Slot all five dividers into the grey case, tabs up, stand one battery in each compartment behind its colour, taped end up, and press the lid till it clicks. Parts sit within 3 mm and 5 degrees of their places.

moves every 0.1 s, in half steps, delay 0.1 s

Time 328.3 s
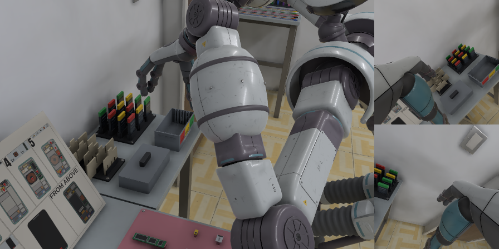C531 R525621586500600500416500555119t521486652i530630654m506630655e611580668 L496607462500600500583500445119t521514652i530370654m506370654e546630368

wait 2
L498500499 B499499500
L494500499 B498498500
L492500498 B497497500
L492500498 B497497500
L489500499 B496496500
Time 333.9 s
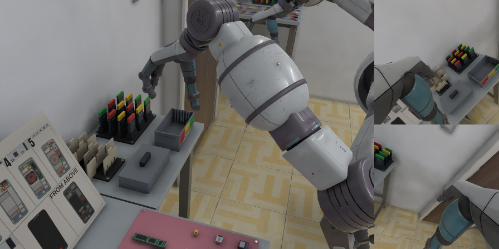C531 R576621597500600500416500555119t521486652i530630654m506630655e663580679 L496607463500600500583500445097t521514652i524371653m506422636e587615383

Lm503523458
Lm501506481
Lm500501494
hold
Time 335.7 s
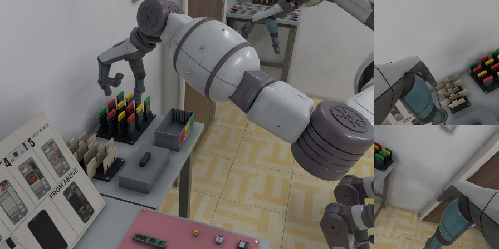C531 R576621597500600500416500555119t521486652i530630654m506630655e663580679 L458614477496600501597504474037t521484653i522408654m509445593e570590397

L433542523502482505500t500490500i501511500e468484535
L450554517502486505500t500490500i501511500e479496523
L465558511502492505500t500490500i501510500
L478560507501496503500t500490500i500504500
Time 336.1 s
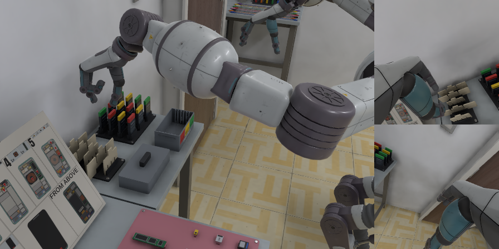C531 R576621597500600500416500555119t521486652i530630654m506630655e663580679 L447622481494600501598506483020t521473653i523420655m509445593e565587402

L489562503501496503500t500490500i500503500
L496566500t500496500i500500501
L498566499t500496499i501508499m500500499
L500566500t500499500i500501500m500501500
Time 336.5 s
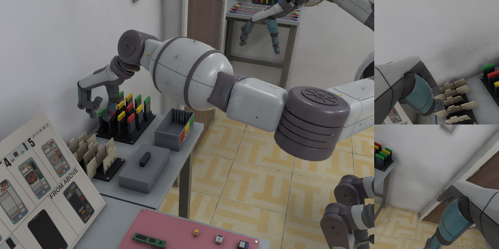C531 R576621597500600500416500555119t521486652i530630654m506630655e663580679 L445637481493600502599507486008t521463653i524425655m509445593e564590403

L502562501t500496500
L502552501m500500501
L500540500t500495499i501506499m500500499
L500522500t501489497i502513496m500500496
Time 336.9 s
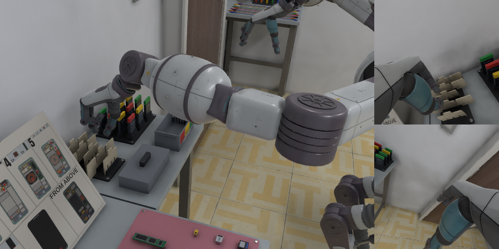C531 R576621597500600500416500555119t521486652i530630654m506630655e663580679 L445648481493600502599507485003t522459653i524426655m509446593e564592402

L500508500t500499500i500499500m500499500
Lm500500502
Lt499505502
L500502500
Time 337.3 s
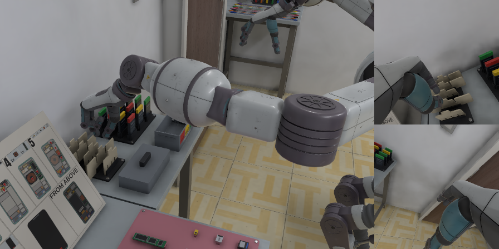C531 R576621597500600500416500555119t521486652i530630654m506630655e663580679 L445649481493600502599508485001t522457653i524427654m509446593e564592402

L496514498
L493526496
L491536495
L491540495
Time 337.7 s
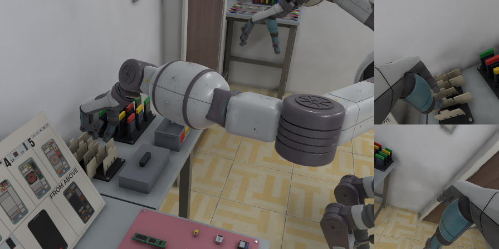C531 R576621597500600500416500555119t521486652i530630654m506630655e663580679 L444654481493600502599507485003t521459653i524426655m509446593e564592403

L495534497
L498526499t500497500i500501500
L502516501t500493500i500504501
L502508501i500504500
